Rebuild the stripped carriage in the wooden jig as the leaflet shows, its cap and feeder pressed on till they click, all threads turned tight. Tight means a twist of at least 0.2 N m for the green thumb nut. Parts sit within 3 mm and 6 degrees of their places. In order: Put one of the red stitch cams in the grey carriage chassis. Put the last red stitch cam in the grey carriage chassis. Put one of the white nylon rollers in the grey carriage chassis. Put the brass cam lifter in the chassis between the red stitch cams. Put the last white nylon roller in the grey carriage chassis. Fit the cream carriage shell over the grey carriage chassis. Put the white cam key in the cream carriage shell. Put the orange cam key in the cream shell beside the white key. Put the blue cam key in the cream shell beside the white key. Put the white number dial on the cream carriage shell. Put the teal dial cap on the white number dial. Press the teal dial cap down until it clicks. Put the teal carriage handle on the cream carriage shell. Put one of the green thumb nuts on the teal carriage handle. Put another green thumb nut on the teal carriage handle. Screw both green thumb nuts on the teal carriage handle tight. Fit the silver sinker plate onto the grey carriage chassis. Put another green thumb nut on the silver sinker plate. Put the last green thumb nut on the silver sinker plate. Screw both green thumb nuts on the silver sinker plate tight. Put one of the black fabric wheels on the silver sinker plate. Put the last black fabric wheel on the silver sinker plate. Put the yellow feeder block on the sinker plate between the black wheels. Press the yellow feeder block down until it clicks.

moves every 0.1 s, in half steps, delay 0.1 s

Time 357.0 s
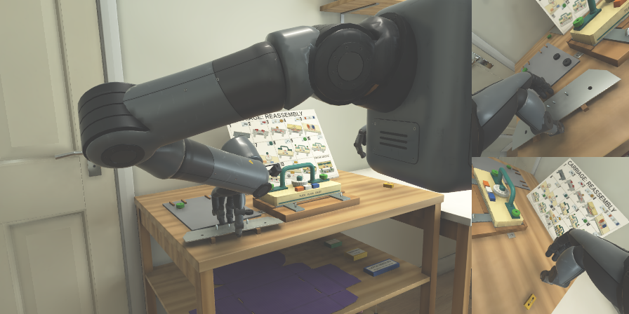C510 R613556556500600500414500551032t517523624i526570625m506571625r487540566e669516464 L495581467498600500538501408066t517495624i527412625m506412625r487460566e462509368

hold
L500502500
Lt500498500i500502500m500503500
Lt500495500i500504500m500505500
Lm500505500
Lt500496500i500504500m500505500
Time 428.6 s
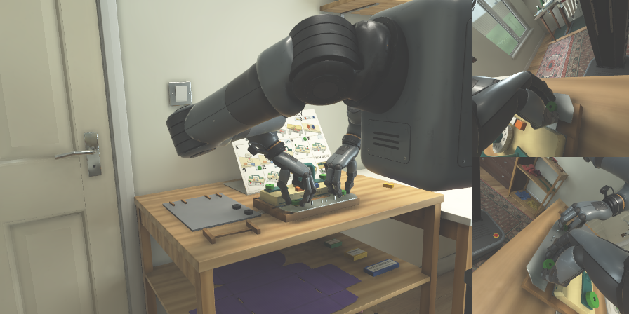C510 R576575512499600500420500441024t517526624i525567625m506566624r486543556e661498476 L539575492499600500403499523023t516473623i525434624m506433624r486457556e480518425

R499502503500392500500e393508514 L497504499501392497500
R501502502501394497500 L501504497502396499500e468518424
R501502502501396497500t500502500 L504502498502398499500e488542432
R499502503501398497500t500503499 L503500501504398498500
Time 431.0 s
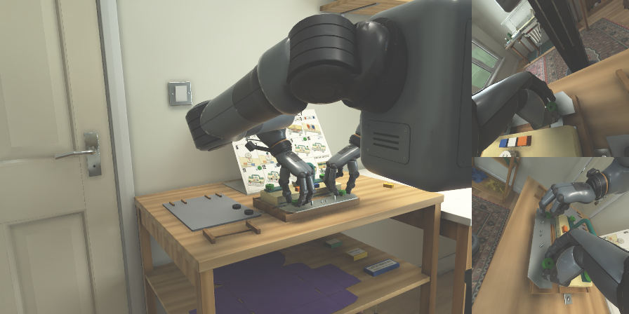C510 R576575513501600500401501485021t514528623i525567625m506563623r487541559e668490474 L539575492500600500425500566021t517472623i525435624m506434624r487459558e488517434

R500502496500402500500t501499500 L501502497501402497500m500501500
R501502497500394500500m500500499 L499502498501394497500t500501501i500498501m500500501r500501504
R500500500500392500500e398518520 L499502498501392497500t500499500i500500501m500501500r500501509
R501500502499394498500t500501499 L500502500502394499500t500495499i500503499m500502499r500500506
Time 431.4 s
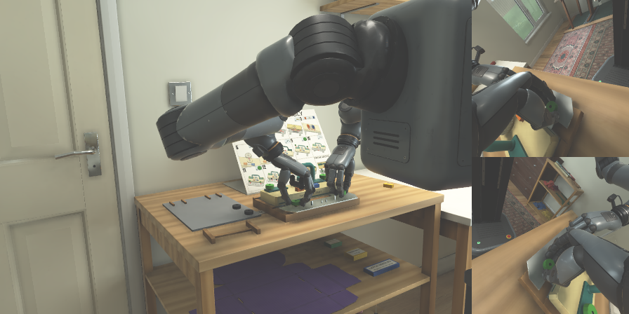C510 R576575512499600500437499423024t516526623i525567625m506564623r487541559e655500478 L539575492499600499400499499023t517473623i525433625m506433625r487460560e476518420

R500500504501396497500 L502502499502398499500t500501501i500499500m500499500r500500505e470516428
R499502503503396496500t499502499 L504502498504398498500e490542431
R499502503504398498500t501501500i500499500m500503502r500499507 L504500498504398498500t500503501i500499500m500499501
R499500503502422499500t502510499i500494499m500499501r500500506 L504500498504422498500t500501500m500505500
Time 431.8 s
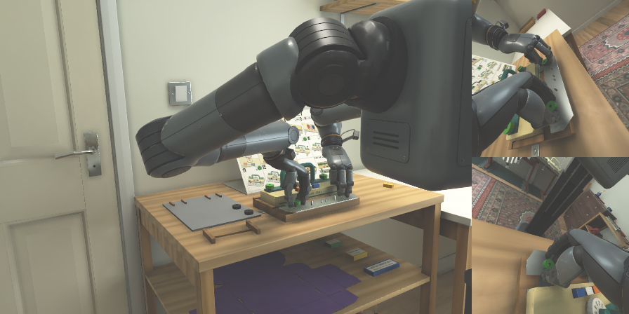C510 R577575512499600499500499400024t516525623i525567625m506564622r487541559e633502479 L539575492499600499423499436024t517473624i525433625m506433624r487460567e470523405

R499500503501460497500t503521495i499489497m500494498r500501502 L503502501502460499500
R502502504503512496500t503530490i499486495m500488495r500500497e504488503 L501504502501512502500t500497499m500501499
R501502502504564498500m500491496r500500497 L497504499501566502500t501485496i500506498m500505497r500500498
R502502499504594498500t503529489i499486495m500490496r500500497 L496502497501594502500t502475492i499512497m500510495r500500497e486442543
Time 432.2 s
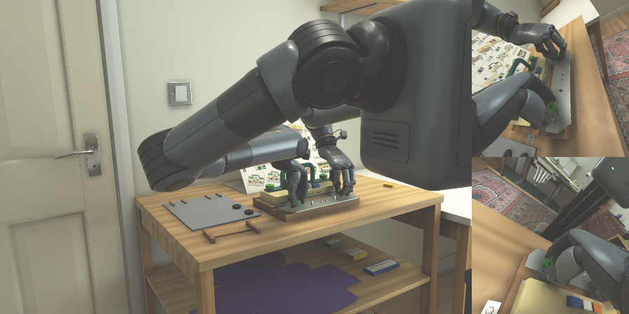C510 R576575513500600499523499403017t516529623i525563624m506561622r487540563e626502479 L539575492500600500440500420022t517473623i525434624m506436624r487460567e471528402

R501502497502604499500t504528489r500500497 L497500499500602500500t503472489i499514496m500514494r500500497
R501502497500606500500r500500497e605486499 L500498500498604501500t502474490r500500497
R502502499500608500500t506529489i499487496r500501497 L500498500498608501500r500500497
R501502497502610499500 L502498499500610500500i499514496r500500497
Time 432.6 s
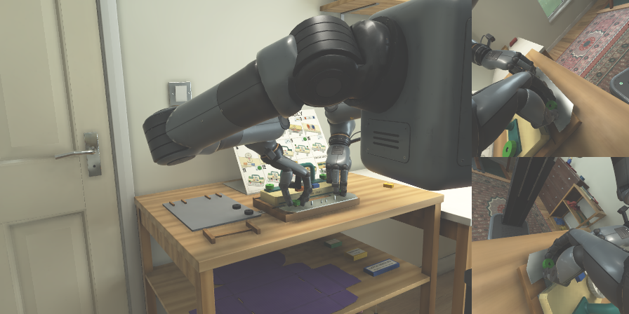C510 R576575513500600500458500409017t515529623i525562624m506561622r487541559e644501479 L539575492499600500404499474016t517469622i525436624m506436624r487460563e471519412

R501502497503610501500t506527490i499487496m500490497e606466475 L502498499500610500500t503474490r500500497
R501502497501604502500m500491497r500501499 L502498499498604501500
R502502499501588502500t506525491i499488496e558450482 L502498499498588501500t503474490i499512496r500499497
R502502499503574501500t505524492i499488496m500492497r500501499e535440489 L501498497498574501500t503475491i499511496m500512495
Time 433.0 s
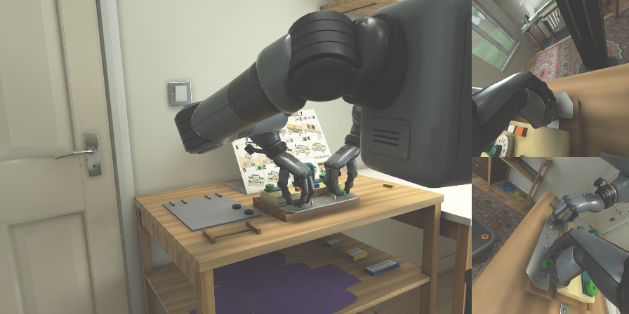C510 R576575513501600500403501474017t516529623i525563624m506562623r487542557e664496475 L539575492500600500418500557016t517469623i525437624m506437624r487460559e483517429

R501502497503562501500t505522492i499489496 L501498497498562501500t502477492i499510497m500511496
R501502497501536502500t504522493m500493497 L501498497499536503500m500510496r500499499
Rt504521493 Lt502478492i499509497
Rt504522493 Lt502479493i499509497r500499499
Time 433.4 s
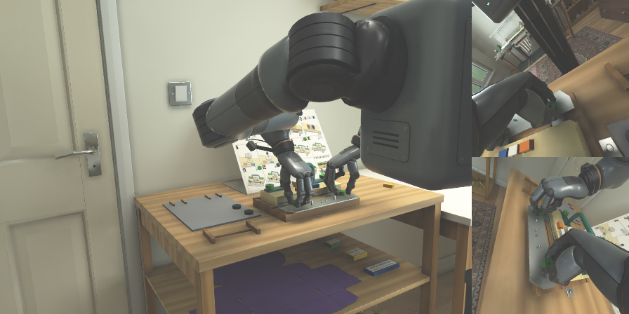C510 R576575513500600500400500509017t517529623i525563624m506562623r486543556e669487473 L539575492500600500442500582017t517470623i525437624m506437624r487458557e491516437

Rt504522492i499488496m500492497 L501498497500502500500i499508497m500509496r500499499
Rt504523492 Lt502480493
hold
Rt503516496i499492498m500494498 Lt501486496i500505498m500506497
R501502497500502500500t501504499i500498499m500499499 L501498497500502500500t500497500i500501500m500501500
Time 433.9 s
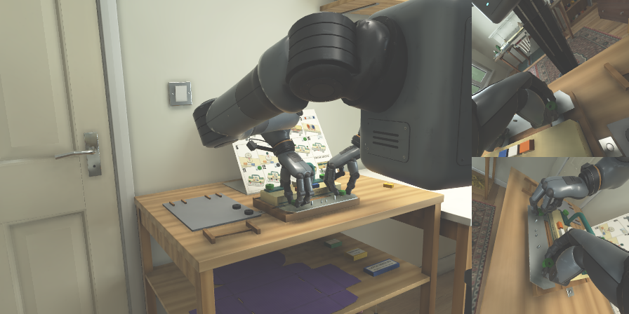C510 R576575513500600500400500509017t517529623i525563624m506562623r486543556e669486473 L539575492500600500443500582017t517470623i525437624m506437624r486457556e491516437

R501502497500494500500t500499500i500501500m500501500 L503498496500496500500t500501500i500499500m500499500
R501502497500468500500t500499500i500501500m500501500e500530500 L501500497500468500500t500501500i500499500m500499500
R501504497500442500500t500499500i500501500m500501500e492558502 L501502497500442500500t500501499i500498500m500498500
R501504497499428498500 L499502498501430497500
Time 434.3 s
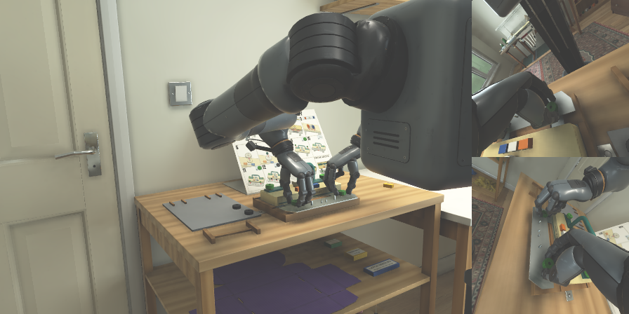C510 R576575512500600500400500494021t517527623i525565624m506564623r486543556e669489473 L539575492500600500430500572021t516473624i525435624m506435624r486457556e490516436

R499502498499412498500 L499502498501414497500i500499500
R499502498500400500500 L499504498501398497500i500501500
R500500500498394501500 L500502500501392497500i500501500
R501500502499392498500e394512520 L500502500502394499500
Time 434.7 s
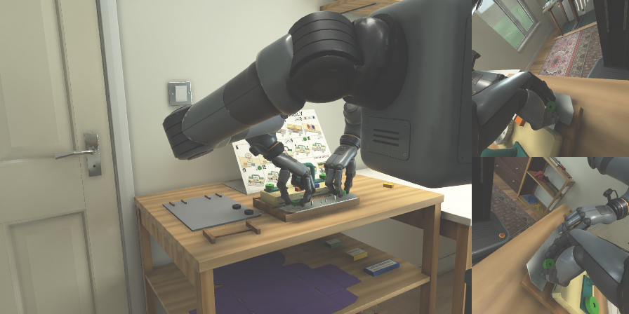C510 R576575512500600500426500433022t517526623i525566624m506565623r486543556e659500476 L539575492500600500401500512023t516473623i525434624m506434624r486457556e479518423

R499502503501394497500 L500502500502396499500
R497500504501396497500t500501499e395488509 L503502496503398496500e475524429
R499500503501396497500 L504500498503398496500e494546436
R497498504502400499500t500501500i500499500m500501501r500497510 L504502498504402498500t500500501i500499500m500502500r500503510
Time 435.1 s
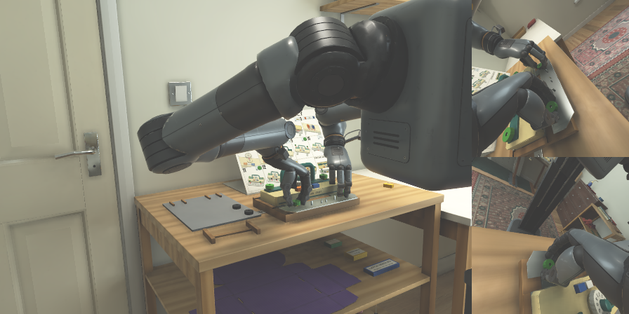C510 R577575512499600499496499400023t517526623i525566624m506564623r486543556e636503479 L539575492500600499421499439023t517473623i525435624m506434624r486457556e470521407

R499500503502432499500t499499500i500496500m500498501 L503500501504432500500t500497501m500505500r500503511
Rr500499508 Lm500501500
R502502504503530496500t500503500i500501500m500501500e513490504 L500504500500530500500t500495500i500499500m500500499
R501502502504578498500t501513498i500497499m500497499r500500499 L499506498498576501500t501492498i500503499m500505498r500499499
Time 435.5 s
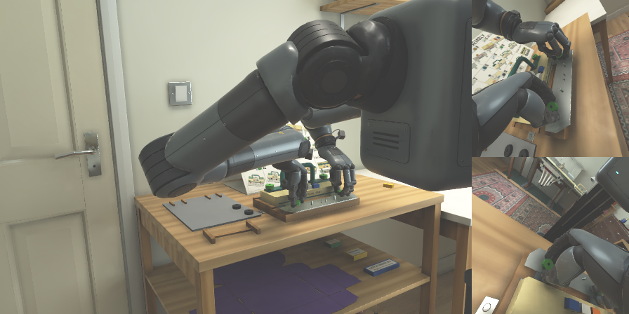C510 R576575512499600499535500406023t517524623i525563625m506563624r487540566e626502478 L539574492500600501451501413021t516472624i525433624m506435625r487460566e472530400

R501502502502600499500t502520495i499493497m500494497r500500497 L496502502499598503500t502485495i499507498m500510496r500500497e491444549
R503502501500604500500t502521494i499491497m500492497 L499502503499604503500t502477491i499512497m500515495
R504502498500606500500t503523492i499489496m500492496r500500497e607488495 L501500502500606500500t502473489i499514496m500516494r500500497
R504502498501608502500t504525491i499488496m500491496r500500497 L502498499499608498500t501473489r500500497
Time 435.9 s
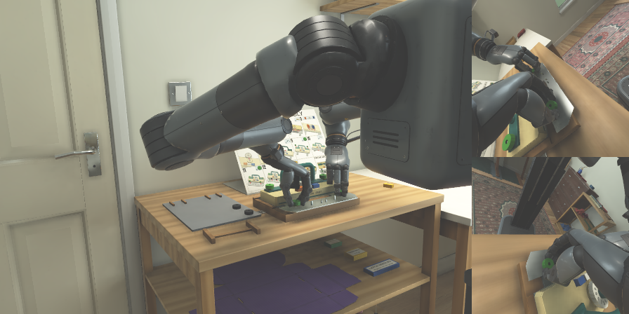C510 R576575513501600500462501408017t515529623i525563624m506562623r487540564e640502479 L539575492499600500405499470016t518469623i525435624m506436624r487460564e471520410

R501502497501610502500t506527490i499487496m500490496r500500497e610472482 L502500499498610501500i499513496r500500497
R501502497501610502500r500500497 L502500499498610501500r500500497
R503500496501598502500m500490495r500500497 L504498498498598501500t501474490i499512497m500514494r500500497
R501502497501582502500t505526490i499486495e552444483 L504498498498582501500t501475491i499510497m500513495
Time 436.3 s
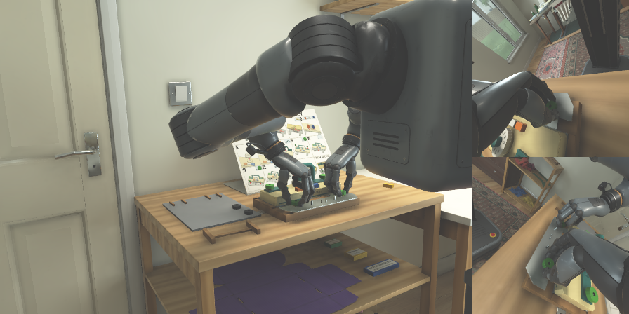C510 R576575513501600500407501464017t516530623i525564624m506562623r487540560e662497476 L539575492500600500412500547016t518469623i525436624m506437624r487460560e481519426

R501502497501572502500t505525491r500501498 L501498497499574503500t500477491m500512495r500499498
R500500496501554502500t502513496i499493498m500495498r500501500e518446491 L501498497499556503500t500488497i500505499m500506498r500500499
R500500496501528502500t499500500i500500501m500500501r500500501 L503498496498530501500t501500500i500499500m500501500r500500501
R500502496501494502500t500499500i500501500m500501500e507504496 L503500496500496500500t501500500m500499500
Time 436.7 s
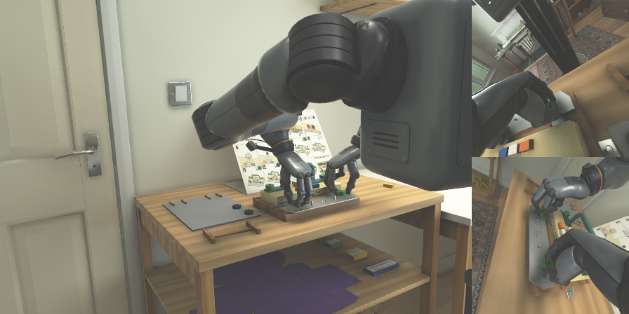C510 R576575513501600500400501508018t516529623i525564624m506562623r487541558e669487473 L539575492500600500442500582018t517471624i525436624m506436625r487459558e491517436

R500502496500460500500t500499500i500501500m500501500e504548498 L501500497500460500500t500500499i500498500m500498500
R501504497500438500500 L499502498500438500500t500500499i500497500m500497499
R502502499500424500500 L502502499502424499500i500498500
R499502498500408500500 L500502500502408499500i500501500m500499500e440506434
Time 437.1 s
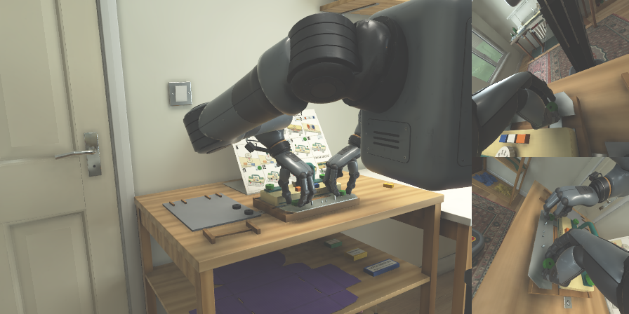C510 R577575512500600500403500477021t516527623i525566625m506564624r487541559e668494474 L539575492500600500419500559023t517473623i525434624m506434624r487460559e487518433

R499502498499396498500 L499502498501396497500
R499500498499392498500m500500499 L499502498501392497500
R500500500499392498500 L499502498501394497500
R499502503499394498500t500501499e387496512 L500502500502396499500
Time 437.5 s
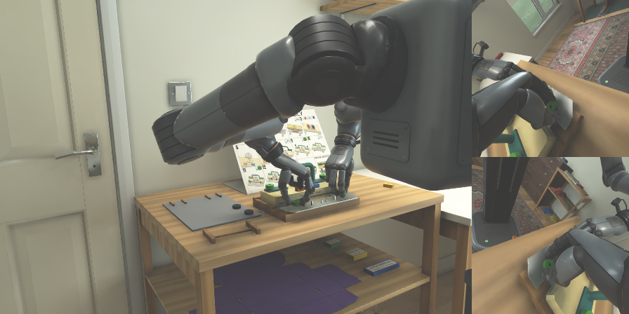C510 R577575512499600500446500416023t516526623i525566625m506564623r487541559e652502478 L539575492499600499401499486023t518473623i525435624m506433624r487460559e475520417

R497502504502396499500 L502502499504398498500e484534429
R497500504502398499500t499503499 L504502498504398498500
R499500503501408497500t500499501i500496500m500499502r500500508 L504500498504410498500t499497500i500499500m500504500r500500507
R499500503503444496500t500498501m500498502 L503500501504444498500m500505500
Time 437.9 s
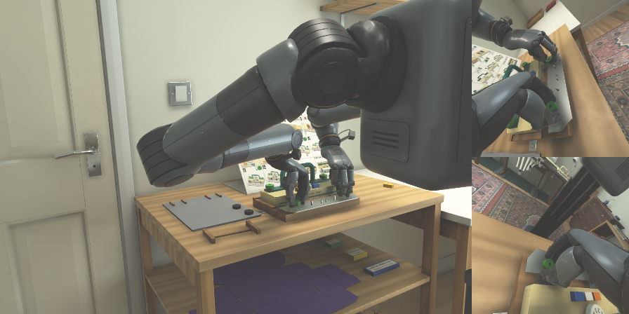C510 R576575512499600499519499402023t517526623i525566625m506564623r487541559e630502479 L539575492500600499438499422022t518473623i525435624m506433625r487460560e471526403

R499500503503490496500m500497501r500500506 L501502502502490499500t499497501m500500499
R502502504504544498500t501508499i500497499m500498499r500500501e528488506 L500504500501546502500t500499500m500502499
R504504503502586499500t502517496i499493497m500496497r500500497 L497506499499584503500t501487496i500506498m500507497r500500499e481444539
R503502501502602499500i499493497 L496504502499600503500t503477491i499512496m500513495r500500497
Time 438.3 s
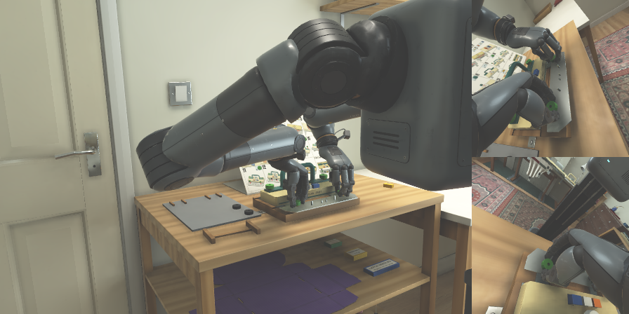C510 R576575512500600500512500401020t516526623i525563625m506562624r487540566e628502479 L539575492500600500432500427020t517471624i525434624m506434625r487460566e471527402

R503502501500604500500t503519494i499490497m500494497r500500497 L498502501498604501500t503472489i499515496m500516494
R502502499501606502500t504521493i499489496m500493497r500500497e609486494 L500500500500606500500t502474489r500500497
R502502499500610500500t505523492i499487496m500492497r500500497 L502500499500608500500i499514496r500500497
R503502496500612500500t505526491i499485495m500490496r500500497e612470477 L502500499498610501500t502473489
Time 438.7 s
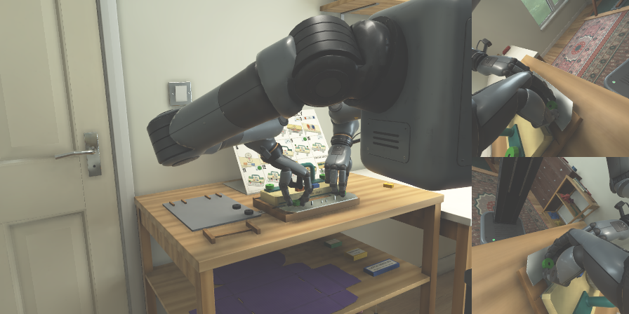C510 R576575513500600501448501415017t515528623i525563624m506561623r487540562e647501479 L539575492500600500401500485016t518469623i525436624m506436624r487460563e473520414

R503500496501608502500t505527490r500500497 L502500499498608501500t502474490m500514494r500500497
R503500496501592502500i499484494e571454477 L502500499498594501500t502475490i499512496m500513494
R503502496501578502500t506525491i499485495r500501498e542440485 L502500499499578503500t502476491i499511497m500512495r500499497e550490555
R501502497501568502500 L501500497499570503500t502478492i499510497m500511496
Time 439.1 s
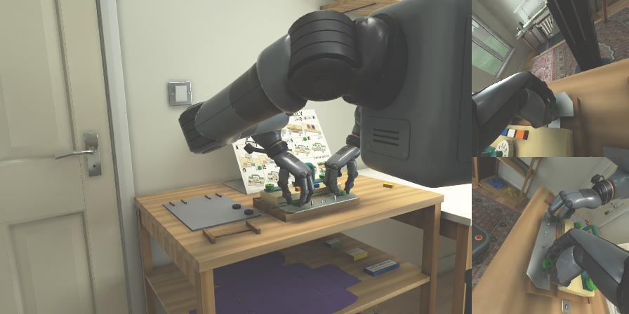C510 R576575513501600500403501475017t515529623i525563624m506561623r487540559e666495474 L539575492501600500418501558016t517469623i525436624m506436624r487459559e485517431

R500500496501546502500t506523492i499486495m500492496r500501499 L501498497499548503500i499509497
Lt502479492m500510496r500499499
R502500495t505521493m500492497r500501499 Lt502480493i499508497
Rm500493497 Lr500499499
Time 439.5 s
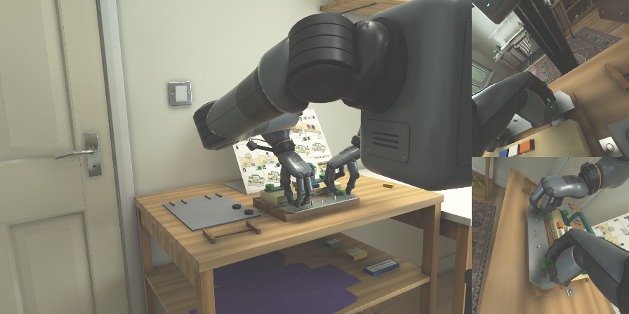C510 R576575513500600500400500509017t516529623i525563624m506561623r487542557e669487473 L539575492500600500442500582017t517470623i525436624m506436624r487458557e491517437

Rt504518494i499488496m500494497 Lt502482494i499507498m500509497
R500500496500502500500t502508498i500495499m500497499 L503500496500502500500t501492498i500503499m500504499
R501500497t500499500i500501500m500500499r500499501 Lt500501500i500499500m500499500r500501501
R501502497502480499500t500499500i500501500m500501500e503518501 L501500497500480500500
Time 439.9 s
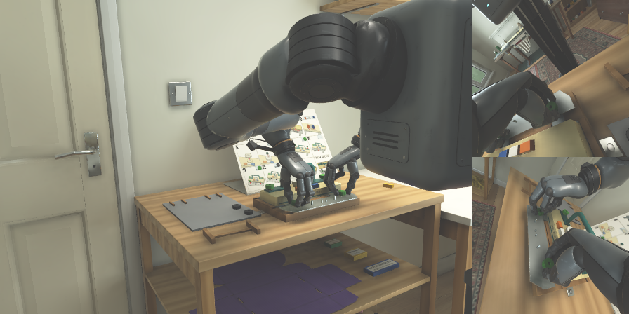C510 R576575513500600500400500510018t516528623i525564625m506562623r486542557e669487473 L539575492500600500443500582018t517471623i525436624m506436625r486457556e492517437

R501502497502450499500t500499500i500501500m500501500e498552501 L501500497500450500500t500501500i500498500m500498500
R501502497500432500500t500499500i500501500m500501500 L499502498502434499500m500498500e454506458
R501502497498418501500e456544515 L499504498502420499500
R500500500498404501500 L499502498501404497500i500501500
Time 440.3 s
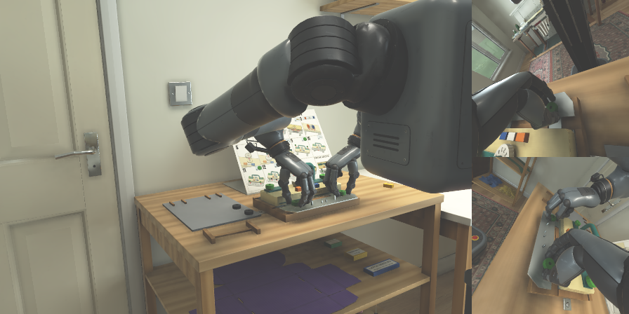C510 R576574513500600501404500472022t516527623i525566625m506564624r487541558e667495474 L539574492500600500417500556023t517474624i525434624m506434625r487458557e486518432

R501504497499394498500 L499504498501394497500t500499499
R500500500499392498500m500499499 L498500501501392497500
R498500501499394498500e389504516 L500502500501394497500
R499502503502396499500t500501500e393488510 L500502500502396499500
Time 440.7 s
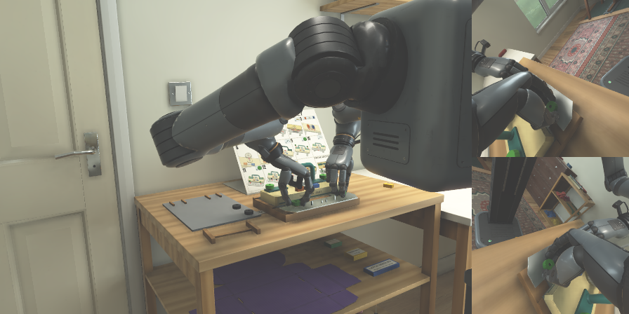C510 R577575512499600499451499413023t516526623i525567625m506564623r487542558e650503478 L539575492499600499402499481022t517473623i525434624m506433625r487458557e474521416

R499502503502398499500 L502502499504398498500
R499502503503400496500 L504502498504402498500
R499502503503418496500t501500500i500495500m500498502r500499509e440490497 L503500501504420498500t500498501i500498500m500505500r500501509
R499502503503452496500 L501500502502454499500
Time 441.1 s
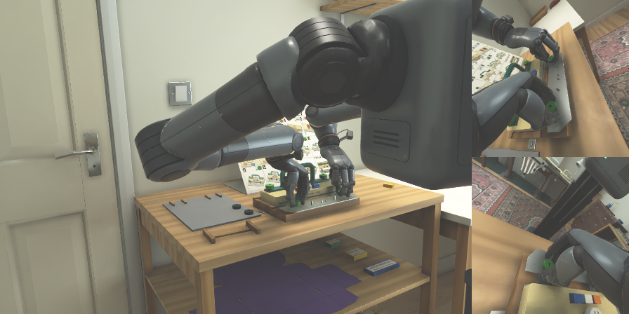C510 R576575512499600499523499403024t516525623i525566625m506564623r487541558e629503479 L539575492500600499440499420022t517472623i525435624m506433625r487458558e470524403

R502502504503500496500m500498501 L502502499503500501500t500497501m500500499r500501507
R502502504504552498500t501511498i500496498m500499498r500500501 L499504498501552502500t501492498i500504500m500505498r500500501
R502502504502586499500t501517496i500494497m500496497r500500497e564494508 L497504499499586503500t502481493i499510497m500510495r500500497e486444539
R501502502500598500500i499493497 L499502503498596501500t503473488i499515495m500516493
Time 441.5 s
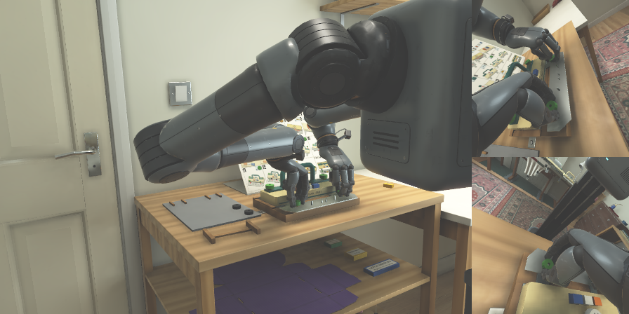C510 R576575512500600500519500402020t517526623i525563625m506562624r487540566e628502479 L539575492500600500437500423020t517470624i525433624m506434625r487460566e470524403

R502502499500602500500t503518495i499491497m500494497r500500497e598486502 L500502500500600500500t502475490r500500497
R502500499501604502500t503520494i499489497m500492497r500500497 L500500500500604500500t502474490m500515494r500500497
R502502499501608502500t504523492i499488496m500491496 L502500499498608501500i499513496
R502502499501610502500t504526491i499486496m500489496r500500497e606472480 L502500499498610501500r500500497
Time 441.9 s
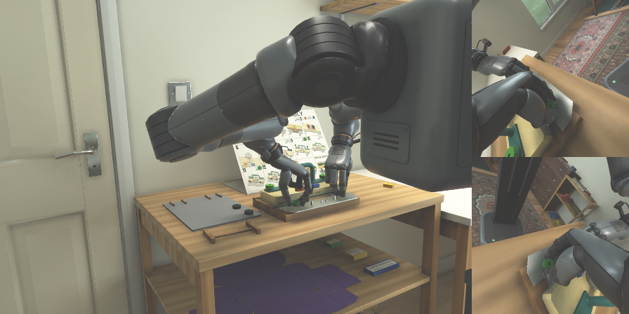C510 R576575513501600500447500415017t516529623i525563624m506562623r487540562e647501479 L539575492500600501401500486016t518468623i525435624m506436624r487460562e472518415

R502500499501608502500t505527490i499485495m500488495 L501500497498608501500
R502500499501594502500t505526490r500501497 L501498497498594501500m500514494r500499497
R502502499501580502500t504525491m500489495e545442486 L501498497496578502500
R502500499503570501500t503519493i499488496m500491496 L501498497499568503500t501479493i499509498m500511496
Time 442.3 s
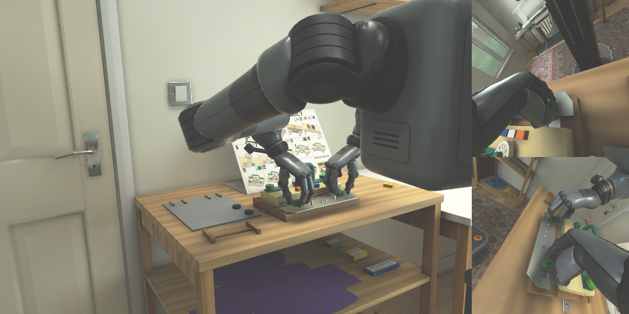C510 R576575513501600500401500483016t516530623i525563625m506562623r487541558e666495474 L539575492501600500423501564016t517469623i525436624m506437624r487459558e485517431

R501500497501546502500t501508498i500495499m500497499r500500501 L501498497499546503500t500492498i500503499m500504499r500500501
R501500497501516502500t499500500i500501500m500501500r500499501 Lt501500500i500499500m500499500r500501501
R501502497502478499500t500499500m500501500r500499501e504520500 L501500497501480502500t501500500i500498500r500501501
R499502498502448499500t500499500i500502500m500501500e496554502 L500500496500448500500t500500499i500498500m500498500
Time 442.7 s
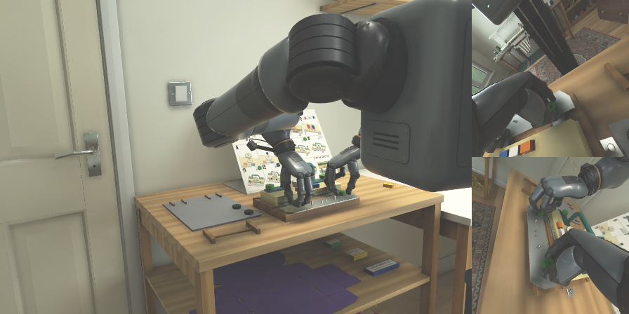C510 R576575513500600500400500507020t516528623i525565625m506564624r487541559e669487473 L539575492500600500441500581020t517472624i525435624m506436624r487459558e491516437

R499502498500432500500t500499500m500501500 L498502496499432498500e454504458
R501502497497416499500e455548514 L499504498502416499500i500501500
R500502500497402499500 L501502502502400499500i500502500
R499504498500394500500e409528524 L499504498501394497500t501499500i500502500
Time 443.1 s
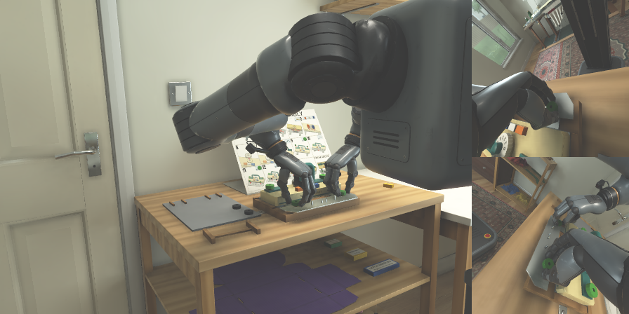C510 R576574513500600500408500462023t516527623i525566625m506565624r487540559e664498475 L539574492500600500412500547022t517472623i525434624m506434625r487460559e482517429

R498500501500392500500 L500502500501392497500
R498500501499394498500m500499499 L498502501502392499500i500502499m500501499
R498502501501396497500e393490510 L502502499504396498500e470518428
R499502503502396499500t500501499 L502502499503398496500i500503499e490544431
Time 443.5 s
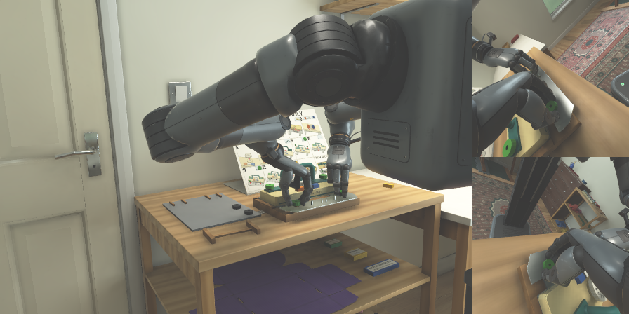C510 R577575512499600499471499404023t516526623i525566625m506565623r487540559e644503479 L539575492499600499408498461021t518472623i525435624m506434624r487460559e471518413

R497502504501396497500t500501500i500498500m500502502r500500503 L503500501503398496500t500501500i500498501m500499500r500500503
R497502504503422496500t500500501i500495500m500498502r500500508 L503498501504420498500t500490498i500502500m500505499r500500507
R498502501503460496500t500499501m500497501 L503500501504458498500t501479494i499508498m500510497r500500504
R501502502504512498500t500507499i500497499m500498499r500500504 L503502501503512501500t503472490i499513496m500514495r500499498
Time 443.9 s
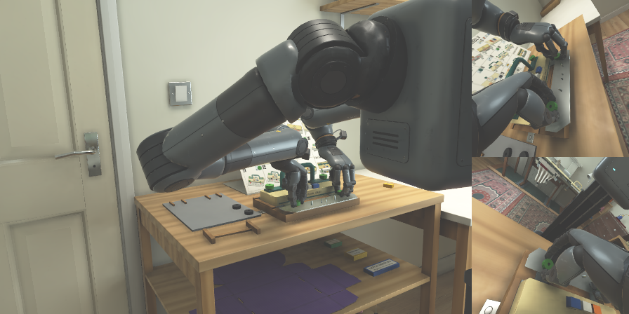C510 R576575512499600499533499406023t517525624i525564625m506564625r487540564e626503478 L539575492501600500449500414019t517470623i525435624m506434624r487460563e471528401

R502502504502564499500t502518495i499492497m500495497r500500499e541490506 L501502502501564502500t503477492i499510497m500512495r500500497
R504504503502594499500t502517495i499493497r500500497 L498502501499594503500t503475490i499512496m500513494r500500497e487442545
R503502501500604500500t503516495i499492497m500496498 L498502501498602501500r500500497
R502502499500606500500t504520494i499489497m500493497r500500497 L500502500500604500500m500512495
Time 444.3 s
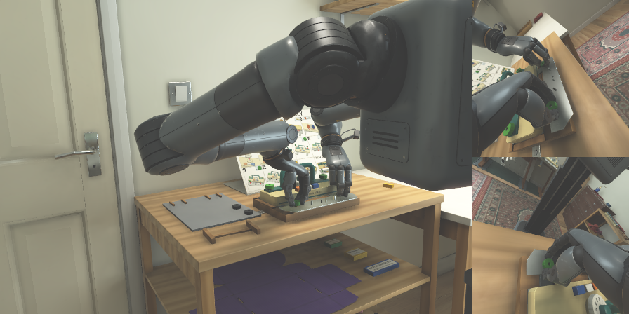C510 R576575513500600500495500400018t515528623i525563624m506562623r487540565e633502479 L539575492499600500420499440016t518468623i525436624m506435624r487459561e470521406

R502502499500608500500t505524492i499488496m500491496r500500497e610484491 L500502500500606500500r500499498
R502500499501610502500t505527490i499486495m500490495r500500497 L503502501498608501500
R502502499501610502500m500489495r500500497 L502500499496610502500
R502500499501602502500e588460474 L504500498498604501500r500499499
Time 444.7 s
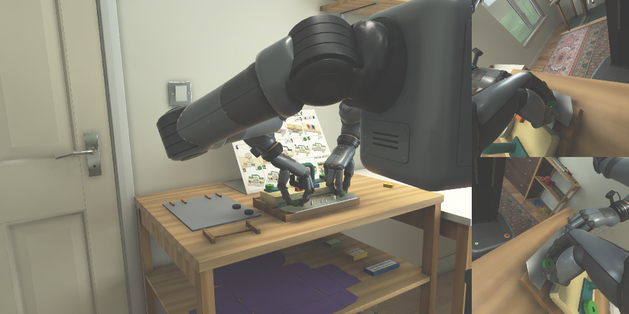C510 R576575513501600500419501442017t515529623i525563624m506562623r487540560e655500477 L538575492500600501403500524016t518468623i525436624m506436624r487458558e476518421

R502500499501586502500t506525491m500490496r500501498e558442482 L504500498498588501500
R502502499501576502500 L502500499498576501500
R502500499501562502500t505523492i499487495m500491496r500501498e521446492 L501500497498562501500
R501500497501532502500t504522492r500501498 L503500496499534503500
